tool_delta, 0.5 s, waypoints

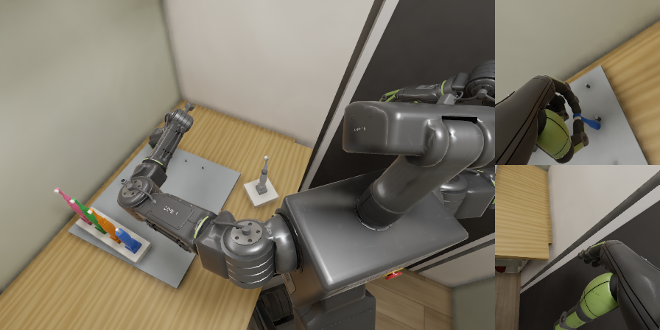R 459 498 538, 0 100 0, -57 0 82, 96, tips 15 -12 123, 21 106 124, 4 106 125, -13 107 122, -28 104 102. L -283 773 627, 0 100 -1, 96 0 -29, 1, tips 18 -34 106, 21 -56 108, 6 -44 72, -10 -40 64, -21 -39 58. Base. Camera 848, 4 81 58, 100 -5 0

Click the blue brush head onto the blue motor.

R500500500 L499500470501499507499t501487494i500513492m500500494r500500495l500499496 B500500500
